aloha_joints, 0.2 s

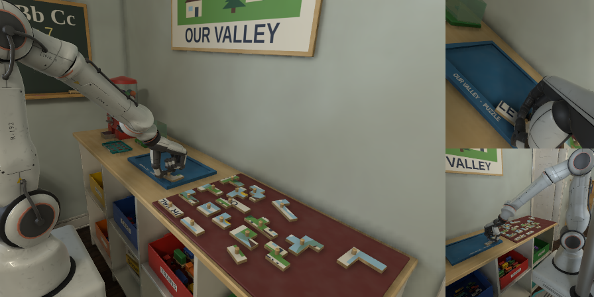R joints -24 -4 132 -31 16 31, 525 201 19, 4 2 -100, 97 23 4, 0, tips 25 58 152, 27 76 154, 9 62 95, -14 58 85, -30 57 77. Torso joints 355. Base. Camera 50 -639 479, 63 70 -33, 75 -65 5
[-0.413, -0.062, 2.309, -0.545, 0.281, 0.541, 0.00, 0.025, 0.058, 0.152, 0.027, 0.076, 0.154, 0.009, 0.062, 0.095, -0.014, 0.058, 0.085, -0.030, 0.057, 0.077, 0.355, 0.000, 0.000, 0.000]

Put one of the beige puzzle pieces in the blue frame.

[-0.413, -0.057, 2.313, -0.554, 0.277, 0.551, 0.00, 0.025, 0.060, 0.152, 0.027, 0.075, 0.154, 0.009, 0.062, 0.091, -0.014, 0.059, 0.081, -0.030, 0.058, 0.074, 0.355, 0.000, 0.000, 0.000]
